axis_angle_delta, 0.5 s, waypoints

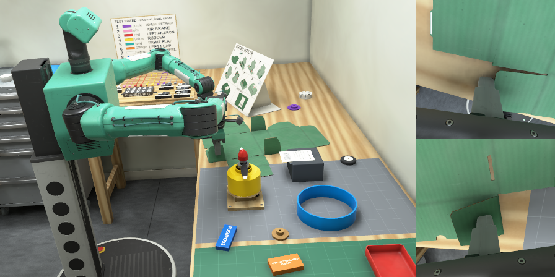R 522 -59 36, -1 11 -99, 0 -99 -11, 0. L 521 233 12, 1 0 -100, 1 -100 0, 0. Base. Camera 346 -1496 809, 9 89 -44, 99 -13 -7

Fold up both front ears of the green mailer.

right position: -0.1 0.9 -2.2; rotation: 1.00 0.03 -0.03 1.2
left position: 0.0 -1.1 2.0
base: 0.0 0.0 0.0
